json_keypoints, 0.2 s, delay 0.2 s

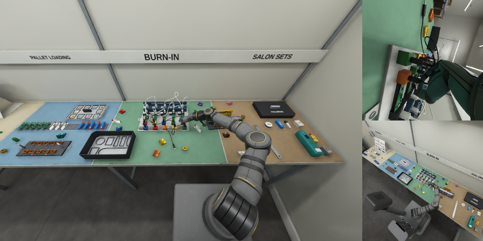R 611 151 59, 69 41 -59, -47 88 6, 0, tips 14 30 90, 16 45 91, 6 37 55. Base. Head 0 48. Camera 17 158 699, 67 0 -74, 0 -100 0
{"arm": {"points": [528.1, 102.2, 130.1, 616.0, 142.6, 58.3, 606.6, 160.2, 59.5], "thumb": [13.7, 30.4, 89.9], "index": [15.8, 44.9, 90.7], "middle": [5.8, 37.3, 54.8]}, "base": [0.0, 0.0, 0.000], "head": [0.000, 0.839]}

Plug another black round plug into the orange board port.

{"arm": {"points": [527.2, 102.2, 136.8, 617.3, 138.1, 64.6, 603.1, 164.6, 66.3], "thumb": [14.7, 23.4, 90.9], "index": [14.1, 54.9, 91.4], "middle": [5.6, 36.5, 62.7]}}
